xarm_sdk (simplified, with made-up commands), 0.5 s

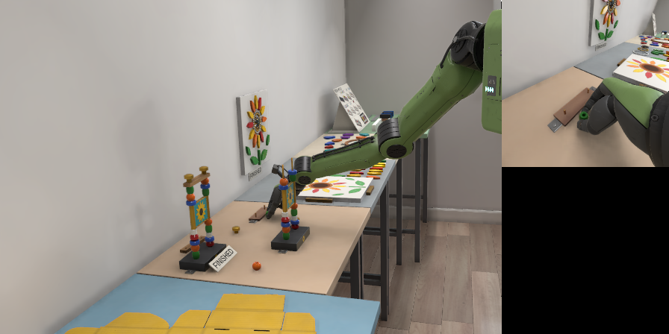R 510 -645 17, 50 -5 -86, -10 -99 0, 6, tips 15 31 125, 16 60 126, 6 44 67, -10 40 59. Base. Camera 724 994 554, -10 -97 -22, -99 11 -6
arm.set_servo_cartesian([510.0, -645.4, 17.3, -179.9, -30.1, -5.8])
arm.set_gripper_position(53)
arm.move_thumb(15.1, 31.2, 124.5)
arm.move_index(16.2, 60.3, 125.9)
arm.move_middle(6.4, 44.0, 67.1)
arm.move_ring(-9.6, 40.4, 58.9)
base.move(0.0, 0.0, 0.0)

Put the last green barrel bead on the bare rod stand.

arm.set_servo_cartesian([505.0, -635.5, 90.0, -184.3, -32.5, -5.7])
arm.set_gripper_position(0)
arm.move_thumb(16.0, 41.4, 121.8)
arm.move_index(17.5, 49.9, 122.8)
arm.move_middle(6.5, 45.0, 63.0)
arm.move_ring(-10.7, 42.4, 56.1)
